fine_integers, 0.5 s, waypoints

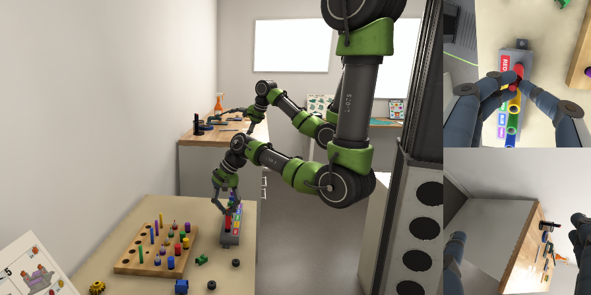R 569 -374 320, 80 -25 -54, 52 -16 84, 126, tips 0 -75 146, 12 74 147, -12 74 147. L 424 83 118, -8 0 -100, 95 31 -7, 1, tips 0 11 145, 12 -9 146, -12 -7 146. Base. Camera 73 889 594, 40 -87 -28, -91 -42 0
56904,-37411,32003,18051,13271,7226,12610,0,-7486,14559,1151,7366,14673,-1152,7366,14673,42420,8341,11827,-18123,-24865,678,144,0,1063,14523,1151,-903,14642,-1152,-680,14591,0,0,0

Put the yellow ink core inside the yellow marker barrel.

56903,-37422,32004,18045,13266,7230,12610,0,-7483,14560,1152,7360,14675,-1151,7360,14675,45625,9166,14392,-18124,-24869,679,2335,0,1954,14574,1151,-2044,14657,-1151,-1959,14672,2,-1,-1
